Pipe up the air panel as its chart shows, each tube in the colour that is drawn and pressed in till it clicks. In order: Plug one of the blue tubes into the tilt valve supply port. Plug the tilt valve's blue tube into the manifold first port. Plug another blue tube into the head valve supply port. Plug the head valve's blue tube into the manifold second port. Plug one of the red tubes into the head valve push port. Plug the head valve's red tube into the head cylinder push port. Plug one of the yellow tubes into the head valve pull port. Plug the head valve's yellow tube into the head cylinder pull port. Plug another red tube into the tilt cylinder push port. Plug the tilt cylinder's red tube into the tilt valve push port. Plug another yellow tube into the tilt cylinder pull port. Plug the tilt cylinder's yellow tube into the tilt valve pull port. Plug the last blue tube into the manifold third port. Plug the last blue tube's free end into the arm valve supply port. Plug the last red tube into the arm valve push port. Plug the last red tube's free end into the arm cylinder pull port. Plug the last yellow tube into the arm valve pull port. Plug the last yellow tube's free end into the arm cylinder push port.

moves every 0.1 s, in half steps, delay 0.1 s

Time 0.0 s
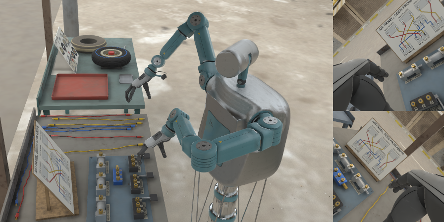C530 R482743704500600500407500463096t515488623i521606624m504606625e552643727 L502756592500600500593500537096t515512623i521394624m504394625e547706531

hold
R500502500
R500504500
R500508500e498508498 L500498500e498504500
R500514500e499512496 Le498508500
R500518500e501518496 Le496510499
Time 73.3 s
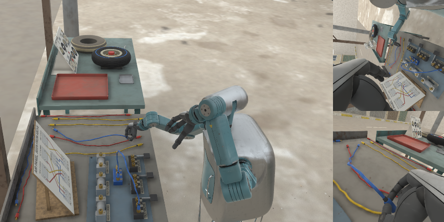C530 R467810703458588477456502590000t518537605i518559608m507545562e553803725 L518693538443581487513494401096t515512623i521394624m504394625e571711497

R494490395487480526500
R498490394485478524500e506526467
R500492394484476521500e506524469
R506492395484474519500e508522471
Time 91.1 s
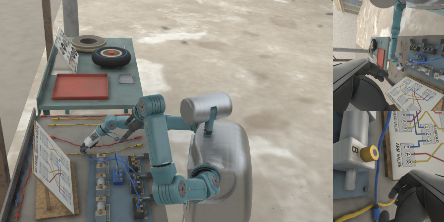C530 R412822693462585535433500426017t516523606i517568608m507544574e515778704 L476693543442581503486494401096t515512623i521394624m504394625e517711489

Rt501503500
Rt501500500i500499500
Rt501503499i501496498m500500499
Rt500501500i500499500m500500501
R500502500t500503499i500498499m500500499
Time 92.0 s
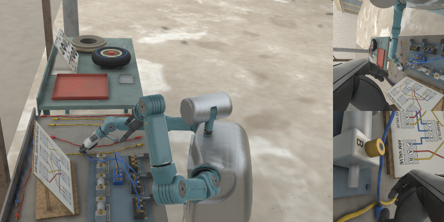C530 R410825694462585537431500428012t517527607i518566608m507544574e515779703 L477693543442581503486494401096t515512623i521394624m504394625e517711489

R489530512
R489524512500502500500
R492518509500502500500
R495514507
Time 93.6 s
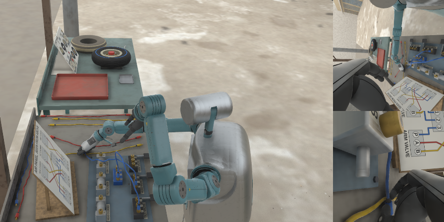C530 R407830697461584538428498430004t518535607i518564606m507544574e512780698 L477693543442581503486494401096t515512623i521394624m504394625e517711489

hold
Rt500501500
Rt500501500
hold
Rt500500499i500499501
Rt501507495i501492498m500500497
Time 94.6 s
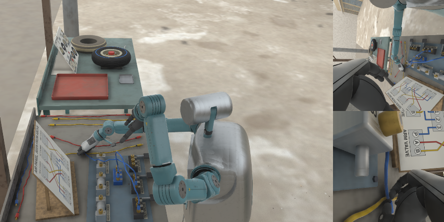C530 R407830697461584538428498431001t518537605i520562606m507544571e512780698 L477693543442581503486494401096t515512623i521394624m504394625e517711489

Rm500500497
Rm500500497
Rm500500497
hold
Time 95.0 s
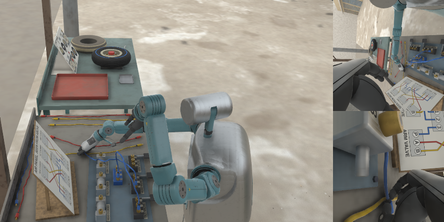C530 R407830697461584538428498431001t518537606i519562605m507544568e512780698 L477693543442581503486494401096t515512623i521394624m504394625e517711489

R500502502500500500500t502515490m500500497
hold
hold
R500502500i502486493m500501499
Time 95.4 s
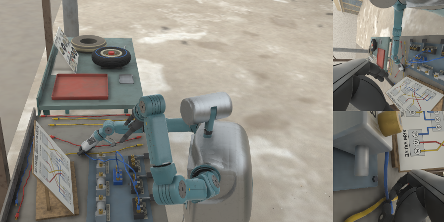C530 R407830697461584538428498431001t518537606i519562606m507544564e512780698 L477693543442581503486494401096t515512623i521394624m504394625e517711489

hold
R500500500500500500500
hold
hold
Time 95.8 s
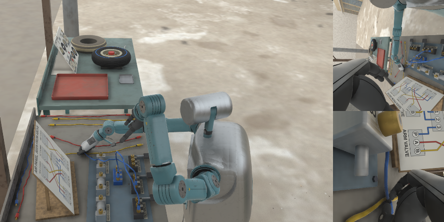C530 R407830697461584538428498431001t518537606i518562606m507545563e512780698 L477693543442581503486494401096t515512623i521394624m504394625e517711489

hold
Rt502515490
Rt501508495i502491496m500499503
Rt500497499i500500501m500498507
Rt499491501i499505501m500500508
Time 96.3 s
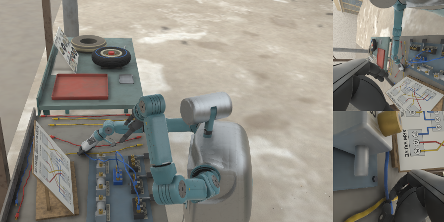C530 R407830697461584538428498431001t518537606i518562606m507544565e512780698 L477693543442581503486494401096t515512623i521394624m504394625e517711489

Rt499490502i498506502m500500506
Rt499491502i498507501m500500505
Rt500497499i499505501
Rt500499499
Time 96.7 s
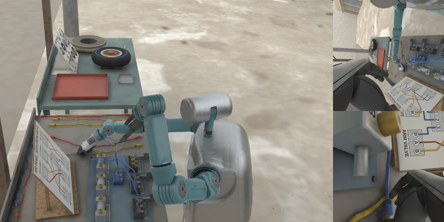C530 R407830697461584538428498431014t517527607i517567607m507543573e512780698 L477693543442581503486494401096t515512623i521394624m504394625e517711489

R502500498
R509496496502500498500i500501501
R516488493503500496500i500500501
R516476489i500498500
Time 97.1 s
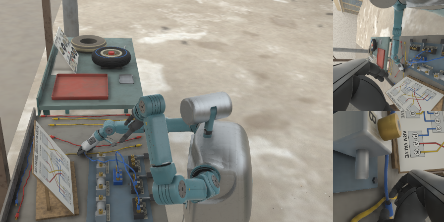C530 R408829696462584539428499431015t517526606i517570608m507543574e513780699 L476693543442581503486494401096t515512623i521394624m504394625e517711489

R515470487
R512474488i500498499
R508482491
R503490496
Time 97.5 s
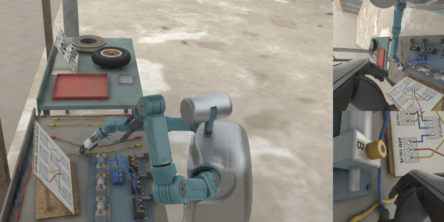C530 R411824694462584539428500431014t517526606i517568608m507543574e515780703 L477693543442581503486494401096t515512623i521394624m504394625e517711489

hold
R500500500
hold
R503496505498502498500t499496500i499504500
R512480523497508493500t498490501i499510500
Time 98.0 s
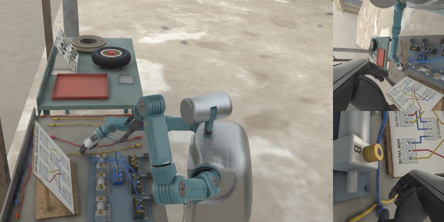C530 R411823693463584539428500431014t517526606i517567608m507543574e516780704 L477693543442581503486494401096t515512623i521394624m504394625e517711489

R524460545496514487500t498487506i498515507
R538448565494522478500t498485513i498517515
R548442577493526474500t499485515i499517515
R554450578493526472500t502482511i500516509
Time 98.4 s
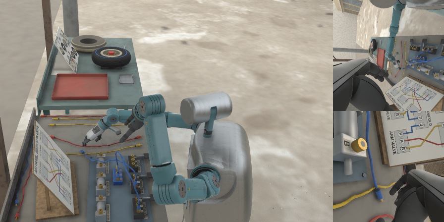C530 R418815704478589540420507440039t515510617i515587620m507543574e517775708 L477693543442581503486494401096t515512623i521394624m504394625e517711489

R554462570493524474500t501482504i501511503
R548472556492522478500t502486500i501508500
R537480542493518484500t499492499i500506499
R520490522i500504499
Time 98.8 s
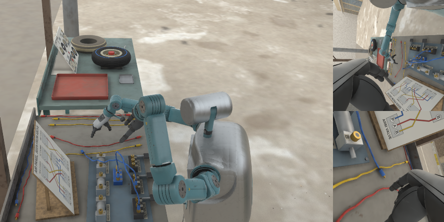C530 R430807718500593536413518454068t517490623i515603625m507543574e519768714 L477693543442581503486494401096t515512623i521394624m504394625e517711489

hold
R500500500
hold
B499499502
B497497513
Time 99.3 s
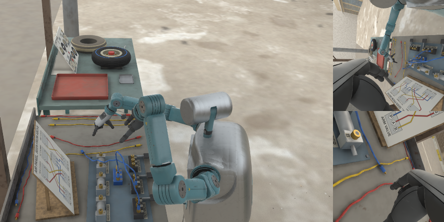C530 R431806720502593536413519455071t515488623i515605624m507543574e520767715 L477693543442581503486494401096t515512623i521394624m504394625e517711489

B493493530
B488488546
B485485556
B485484559
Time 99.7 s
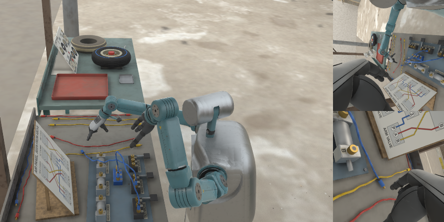C530 R423806706498593536418519446071t515488623i515605624m507543574e514767712 L487693536442581497497494400096t515512623i521394624m504394625e530711487

B486486555
B489489544
B493493528
B498497511
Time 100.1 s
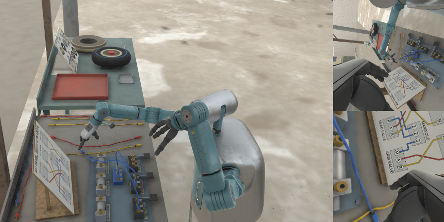C530 R415806685493593535427519434071t515488623i515605624m507543574e503767704 L505693527443581488512494401096t515512623i521394624m504394625e556711485

hold
hold
hold
hold
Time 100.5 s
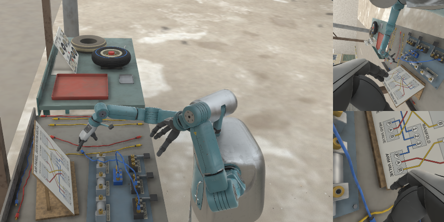C530 R415806684493593535428519434071t515488623i515605624m507543574e501767703 L505693527443581487513494401096t515512623i521394624m504394625e558711485

hold
hold
R506494520499506496500
R512488541498512489500
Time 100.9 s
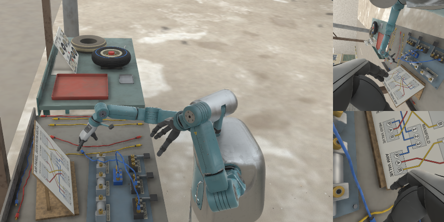C530 R415806685493593535428519434071t515488623i515605624m507543574e501767703 L505693527443581487513494401096t515512623i521394624m504394625e558711485

R517488560497516485500
R515494570497518483500
R511504567497516485500
R507516556498514487500
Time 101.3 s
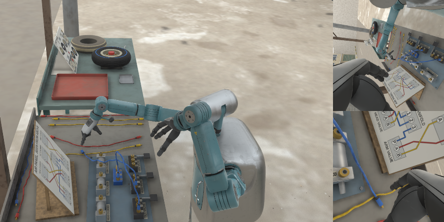C530 R418804698507594533422526442071t515488623i515605624m507543574e502764705 L505693527443581487513494401096t515512623i521394624m504394625e558711485

R505524538500510492500
R500526520499506496500
R500518508
hold
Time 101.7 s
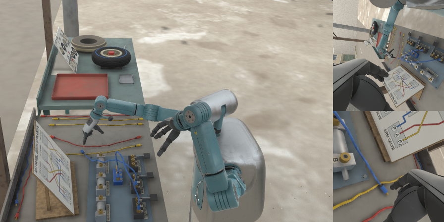C530 R419809705514594530421529447071t515488623i515605624m507543574e500763703 L505693527443581487513494401096t515512623i521394624m504394625e558711485

R500500500
hold
R500502502
R504512503
R506526503500502498500
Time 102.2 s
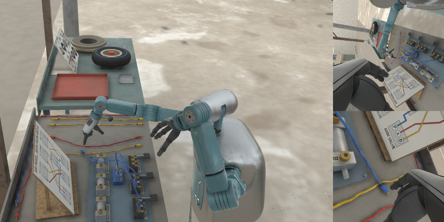C530 R420810705514594531420529447071t515488623i515605624m507543574e500764703 L505693527443581487513494401096t515512623i521394624m504394625e558711485

R507536505
R507542505
R507538505
R506534503
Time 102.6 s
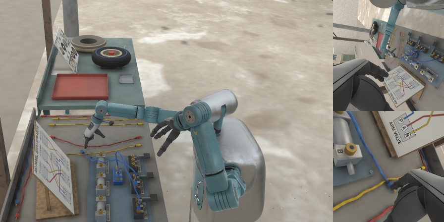C530 R421818706515594531420530448071t515488623i515605624m507543574e502767704 L505693527443581487513494401096t515512623i521394624m504394625e558711485

R504528503
R498522500
R489512494
R482504488
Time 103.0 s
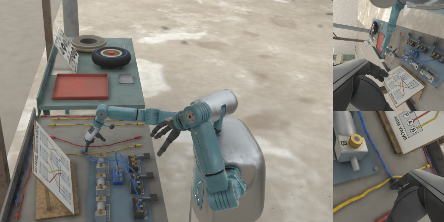C530 R421823706515594531420530448071t515488623i515605624m507543574e502770704 L505693527443581487513494401096t515512623i521394624m504394625e558711485

R476500485
R478498486
R488490489
R495480495501498504500
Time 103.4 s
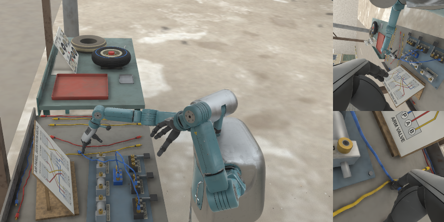C530 R417823703516594531420530448071t515488623i515605624m507543574e498767697 L505693527443581487513494401096t515512623i521394624m504394625e558711485

R493474495502494511500
R490476490503490515500t500502501i500498501
R487484485504486519500t500508501i500492501
R485494483504484521500t500512501i500489501
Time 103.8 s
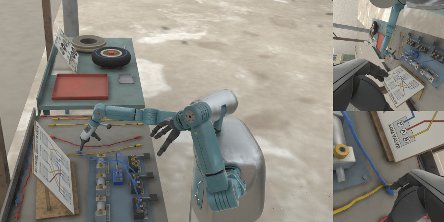C530 R414818701503594534421523443067t515490624i515602625m507543574e501769702 L505693527443581487513494401096t515512623i521394624m504394625e558711485

R485500481504484523500t500513501i500488500
R485504481504484523500i500487491
R485508483504482523500i500487485
R485512483504482523500t500501497i501489484e517514518
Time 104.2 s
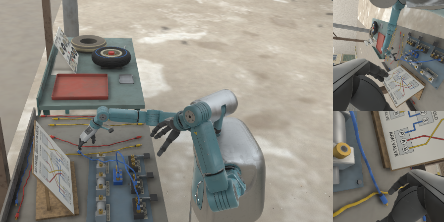C530 R411818698486592536425514435045t515503626i515585620m507543574e504772705 L505693527443581487513494401096t515512623i521394624m504394625e558711485

R485514483504484521500t500505493i501490491
R487512485504486519500t500510486i501490497
R488512488503488517500t501511484i501493499
R490510490503490515500t501510488i501495500
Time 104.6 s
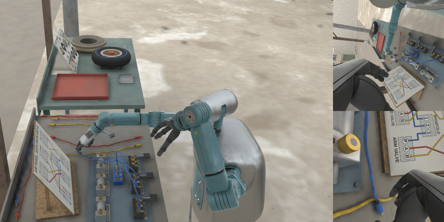C530 R407820694468588536432505427030t516512615i517571608m507543574e507775708 L505693527443581487513494401096t515512623i521394624m504394625e558711485

R493510493502492513500t501509494i501497500
R495508493502494509500t501509498
R496504497501496504500t500504500
Rt500501500
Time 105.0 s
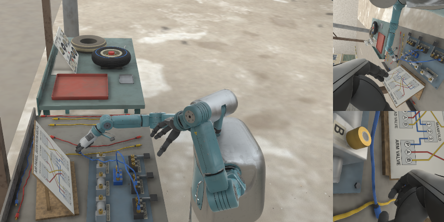C530 R405822693459584535436501424017t517523607i518568608m507543574e508778708 L505693527443581487513494401096t515512623i521394624m504394625e558711485

Rt500502500
Rt500500499i500499500
Rt500502499i500496499m500500499
Rt500502500i499500500m499500500
R500502500500498500500t500502500i500498499
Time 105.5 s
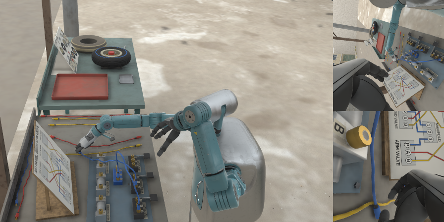C530 R405822693459584535436501423014t517525606i518565607m507543574e508778708 L505693527443581487513494401096t515512623i521394624m504394625e558711485

R495512505500494502500i500502500
R492522509500488502500i500501500
R489528512500484502500
R488528512500486502500
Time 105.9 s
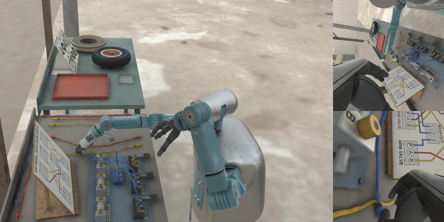C530 R404825694456584532441500419013t517527606i518567607m506543574e508778707 L505693527443581487513494401096t515512623i521394624m504394625e558711485

R486526511500490502500
R488522510502494500500
R491518506
R493514505
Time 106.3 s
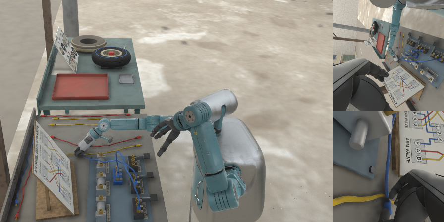C530 R401830696454584529446500416013t517527606i518567607m506543574e505779702 L505693527443581487513494401096t515512623i521394624m504394625e558711485

R497512504500500500500
Ri499502502
Ri499502503
Rt501502500i500500502
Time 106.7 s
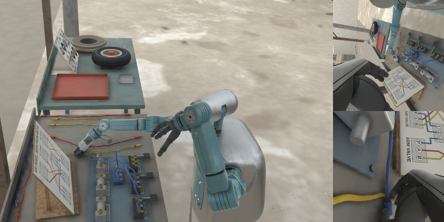C530 R400831696453583529447499415012t517527606i518566606m506543574e503779700 L506693527443581487513494401096t515512623i521394624m504394625e559711485

Rt501505500i500497502
hold
Rt500504500i500497502
Ri500502502
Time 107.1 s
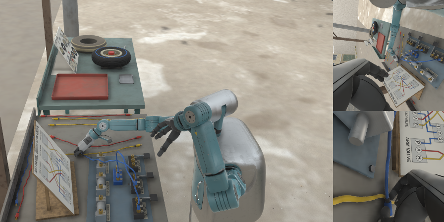C530 R400831696453583529447499415007t518531606i518563606m506543574e503779699 L505693527443581487513494401096t515512623i521394624m504394625e559711485

Rt500502500
Rt500502500
R501510504t500503500
hold
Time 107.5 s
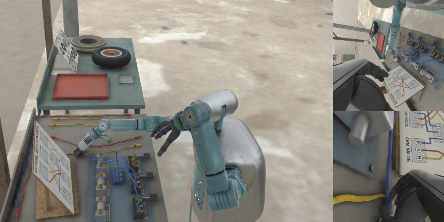C530 R400831696453583529446499416005t518533606i518564606m506543574e503779699 L506693527443581487513494401096t515512623i521394624m504394625e558711485

Rt500502500
Rt500499499i499500501
Rt501504497i501495499m501500498
Rt502510494i502489496m501500497
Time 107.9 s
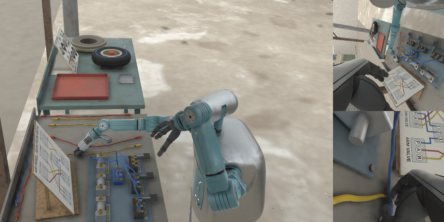C530 R400831696453583529447499416004t517535606i518564606m506543574e503779699 L506693527443581487513494401096t515512623i521394624m504394625e558711485

Rt502515492i503486494m500500497
Ri502487495m500500497
Rm500500497
Rt501512494i501487495m500500497
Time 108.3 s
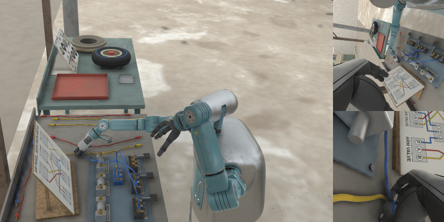C530 R400831696453583529446499416000t519539604i519561605m506543570e503779699 L505693527443581487513494401096t515512623i521394624m504394625e558711485

Rm500500497
Rt501512493m500500497
R498502500500500500500i503486494m500500497
hold
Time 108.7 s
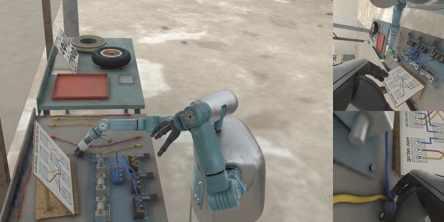C530 R400831696453583529446499416000t518540604i518561606m506543566e503779699 L506693527443581487513494401096t515512623i521394624m504394625e558711485

Rt501513493m500501498
hold
R504506503
R502504502t503511495i498490496m500501499
